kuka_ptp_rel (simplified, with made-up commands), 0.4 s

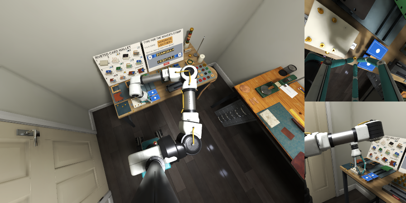R joints 106 26 -109 105 -90 92 -20, 463 -104 38, 3 -32 -95, 11 -94 32, 14, tips 0 -13 200, 12 7 200, -12 7 200. Torso joints 290. Camera 106 -22 969, 34 -11 -93, -30 -95 0

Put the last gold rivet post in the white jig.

PTP_REL {A1 -1.57, A2 3.34, A3 0.03, A4 1.20, A5 -1.43, A6 -3.29, A7 -1.48}
GRIP(7.8)
SET_thumb({thumb_x 0.0, thumb_y 2.6, thumb_z 0.0})
SET_index({index_x -2.9, index_y -1.0, index_z 0.0})
SET_middle({middle_x 2.5, middle_y -1.2, middle_z 0.0})
